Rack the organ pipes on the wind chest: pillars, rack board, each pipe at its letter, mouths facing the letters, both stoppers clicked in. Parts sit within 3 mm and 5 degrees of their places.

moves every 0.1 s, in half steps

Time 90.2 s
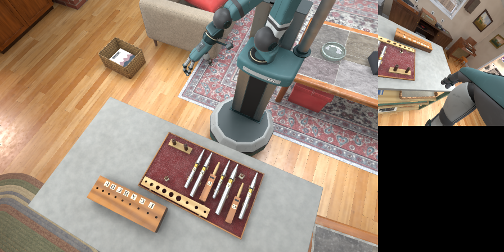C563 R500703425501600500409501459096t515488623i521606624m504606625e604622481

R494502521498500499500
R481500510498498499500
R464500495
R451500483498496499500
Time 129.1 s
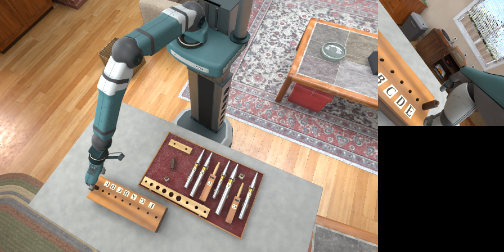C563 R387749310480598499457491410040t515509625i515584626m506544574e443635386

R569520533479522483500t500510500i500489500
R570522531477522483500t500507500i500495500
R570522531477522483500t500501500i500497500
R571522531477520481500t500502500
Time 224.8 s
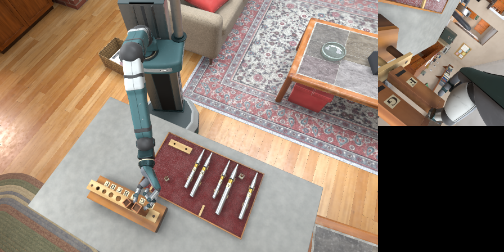C563 R443727283449512414586501449020t515523624i514571626m507544564e435665412

R555510547507492494500m500500506
R575530535515490489500m500500506
R591548524522490483500m499500506
R601558517524490481500m499499503
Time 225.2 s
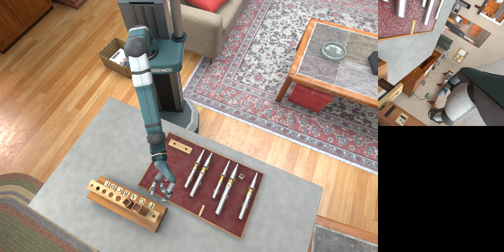C563 R460735290457526414589498455020t515523624i515572626m506543572e441662415

R604560518524490481500m500500502
R606560519526492482500m500500502
R606558519526492482500
R606558519525494484500
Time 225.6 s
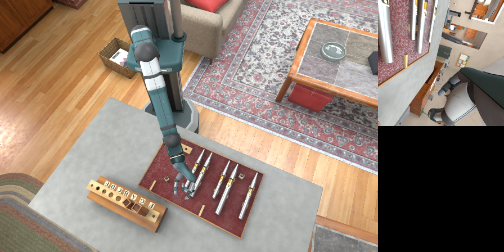C563 R479747293466545417591495459020t515523624i515572626m506543573e449667413

R606558519527494485500
R609558518527496485500
R607558517527496487500
R596552517523498490500
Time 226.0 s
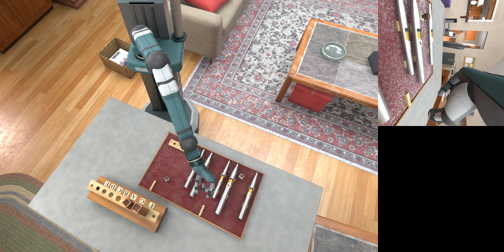C563 R504762297475565428592493461020t515523624i515572626m506543574e458677412

R584544515521498491500
R564534512515498493500
R546524509510500495500
R525512507505500498500
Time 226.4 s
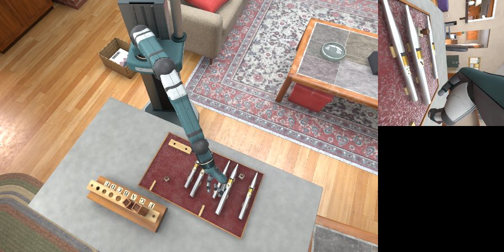C563 R516769299478573436592493461020t515523624i515572626m506543574e464687411

hold
hold
hold
R501508498505502498500t500505500i500493500
R501516498508506497500
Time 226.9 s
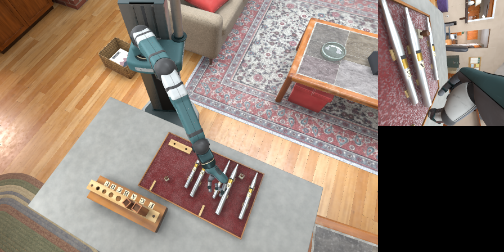C563 R516769300478574436592493461020t515523624i515572626m506543574e465688411

R498526499513508494500
R500530500514510492500t501503500i501495499
R500530500513508494500t500501500i500499499
R500530500510506497500
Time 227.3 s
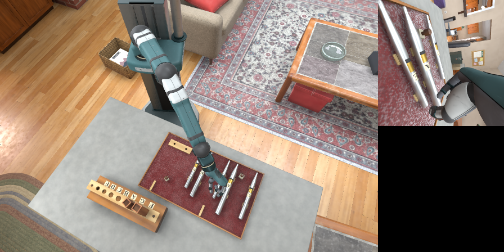C563 R516776300478581445589493454010t515528624i515564625m506543574e465694410

R500528500505504498500
R500528500
R500526500
R500524500
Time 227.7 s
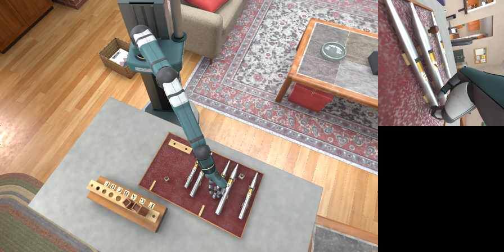C563 R516781300478582448588493452011t515528624i515565625m506543574e465699409

R500514500
hold
hold
Ri500501501
Rt501504501i500497501
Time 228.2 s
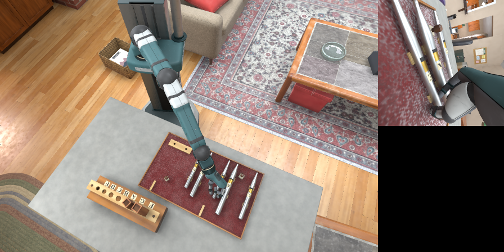C563 R516783300478582448588493453010t514529624i515565625m506543574e465701409

Rt501504500
Rt501505500i501494500
Rt501506500i501493500
Rt501505500i500498499
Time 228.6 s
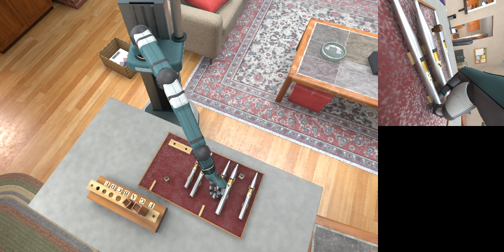C563 R516783300478582448588493453005t514533625i516562626m506543574e465701409

Rt501502499i500495498
Rt502505498i501492497m500500499
Rt502509497i502488497m500500497
Rt502511497i502487497
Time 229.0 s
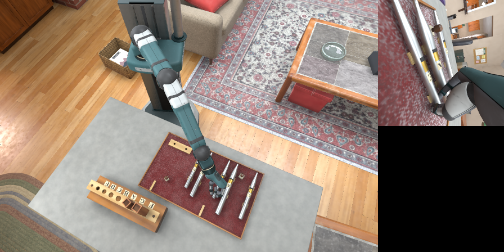C563 R516783300478582448588493453004t514533624i516560626m506543572e465701409

Ri502488496m500500497
Rm500500497
Rm500500497
hold
R498498499m500500497
R499490502496500499500
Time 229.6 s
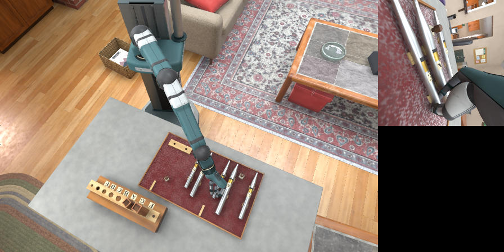C563 R516783300478582448588493453004t514534624i516560626m506544568e465701409

R499478502491498496500
R500464504486498497500t501507498i501492498m500500497
R500454504484496496500t501505499i501495499
R502446507480494497500m500501499
